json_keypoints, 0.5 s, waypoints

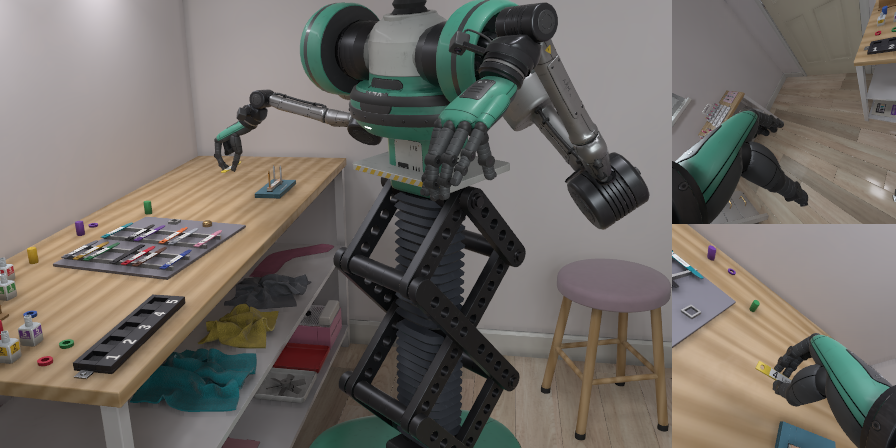R 48 -719 117, 2 -3 -100, 56 -83 4, 9, tips 15 35 124, 24 58 126, 6 59 125, -10 42 56, -22 42 51. L 321 404 333, 0 0 -100, -100 0 0, 96, tips 15 12 123, 21 -106 124, 4 -106 125, -13 -107 122, -28 -104 102. Base. Camera 1012 1027 576, -58 -75 -31, -79 62 -4
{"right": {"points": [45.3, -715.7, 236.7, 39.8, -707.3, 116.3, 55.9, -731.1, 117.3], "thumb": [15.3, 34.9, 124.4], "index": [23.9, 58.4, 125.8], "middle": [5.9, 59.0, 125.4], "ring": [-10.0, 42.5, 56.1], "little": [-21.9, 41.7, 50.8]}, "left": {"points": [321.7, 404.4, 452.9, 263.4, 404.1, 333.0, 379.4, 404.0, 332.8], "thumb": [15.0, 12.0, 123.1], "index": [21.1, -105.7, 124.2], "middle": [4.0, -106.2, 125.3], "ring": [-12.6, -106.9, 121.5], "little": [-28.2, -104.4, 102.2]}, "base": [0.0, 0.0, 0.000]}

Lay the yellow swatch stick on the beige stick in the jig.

{"right": {"points": [-117.5, -750.5, 223.8, -121.1, -746.3, 103.5, -109.7, -762.7, 104.2], "thumb": [16.9, 54.1, 117.7], "index": [22.2, 48.8, 121.8], "middle": [5.3, 50.9, 121.9], "ring": [-10.5, 42.0, 56.6], "little": [-21.5, 41.7, 50.7]}, "left": {"points": [321.9, 404.4, 452.9, 263.6, 404.2, 333.0, 379.6, 404.1, 332.8]}, "base": [0.2, 0.0, 0.000]}
